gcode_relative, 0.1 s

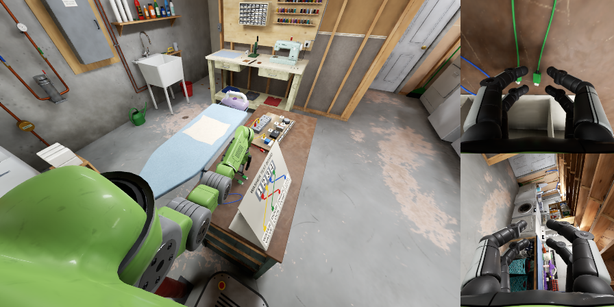R 579 -537 564, 90 -41 -11, 0 -24 97, 30, tips 18 -23 147, 18 23 147, -18 23 147, -18 -23 147. L 628 246 62, -5 -3 -100, 100 -8 -4, 29, tips 18 23 147, 18 -22 146, -18 -23 146, -18 23 146. Base. Head 29 46. Camera 105 38 781, 61 33 -72, 48 -88 0

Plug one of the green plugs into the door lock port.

T2 G91 G1 X-0.3 Y-0.8 Z-7.8 A0.7 B-1.1 C-0.8 S21.0
T2 M100 (thumb) 0.0 3.7 2.0
T2 M100 (index) 0.0 -5.8 2.0
T2 M100 (middle) 0.0 -5.8 2.0
T2 M100 (ring) 0.0 5.9 2.0
